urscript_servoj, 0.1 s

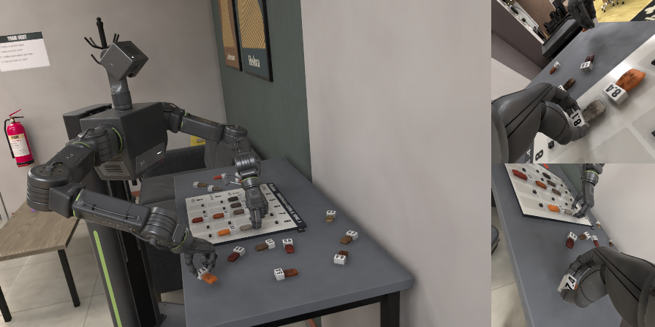R joints 88 76 -107 86 128 -52 -71, 481 -394 35, 0 0 -100, 47 88 0, 22, tips 12 20 104, 20 55 105, 4 55 105, -8 33 51, -18 33 46. L joints 68 14 -83 82 62 -52 12, 531 -96 16, 0 0 -100, -52 85 0, 22, tips 11 -19 104, 20 -53 105, 5 -54 104, -8 -36 47, -18 -35 43. Torso joints 734. Base. Camera 930 -1168 602, -34 89 -31, 94 32 -11
servoj([1.5332, 1.3349, -1.8727, 1.5072, 2.2319, -0.9094, -1.2336]) # right
rq_move(185) # right
set_thumb([0.012, 0.020, 0.104]) # right
set_index([0.020, 0.055, 0.105]) # right
set_middle([0.004, 0.055, 0.105]) # right
set_ring([-0.008, 0.033, 0.051]) # right
set_little([-0.018, 0.033, 0.046]) # right
servoj([1.1900, 0.2357, -1.4529, 1.4342, 1.0820, -0.9071, 0.2011]) # left
rq_move(185) # left
set_thumb([0.011, -0.019, 0.104]) # left
set_index([0.020, -0.053, 0.105]) # left
set_middle([0.005, -0.054, 0.104]) # left
set_ring([-0.008, -0.036, 0.047]) # left
set_little([-0.018, -0.035, 0.043]) # left
set_torso([0.734])
set_base([0.000, 0.000, 0.0000])

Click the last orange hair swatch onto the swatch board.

servoj([1.5775, 1.3502, -1.8767, 1.5287, 2.2156, -0.9398, -1.1994]) # right
rq_move(231) # right
set_thumb([0.016, 0.051, 0.092]) # right
set_index([0.018, 0.039, 0.099]) # right
set_middle([0.004, 0.040, 0.098]) # right
set_ring([-0.008, 0.033, 0.049]) # right
set_little([-0.017, 0.034, 0.044]) # right
servoj([1.1930, 0.2401, -1.4503, 1.4447, 1.0815, -0.9126, 0.2055]) # left
rq_move(232) # left
set_thumb([0.016, -0.051, 0.093]) # left
set_index([0.018, -0.038, 0.100]) # left
set_middle([0.005, -0.041, 0.099]) # left
set_ring([-0.009, -0.035, 0.047]) # left
set_little([-0.018, -0.034, 0.044]) # left
set_base([0.000, 0.000, 0.0002])
